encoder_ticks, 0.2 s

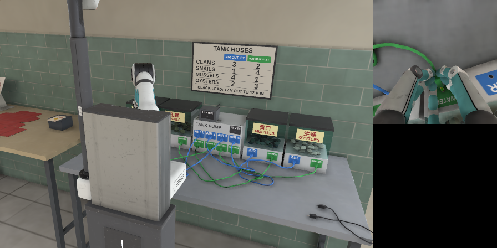R joints -33 47 83 -13 37 28, 645 336 39, 25 0 -97, 94 24 25, 12, tips 0 -11 145, 13 -1 146, 13 12 147, -12 7 145, -7 -3 143. Torso joints 619. Base. Camera -838 -469 751, 88 32 -34, 35 -94 2
1675,2585,2997,1900,2474,2368,12,0,-11,145,13,-1,146,13,12,147,-12,7,145,-7,-3,143,619,0,0,2048

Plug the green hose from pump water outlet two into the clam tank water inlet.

1679,2594,2982,1901,2480,2363,0,0,-3,141,-1,1,137,0,0,137,0,0,137,0,1,138,619,0,0,2048
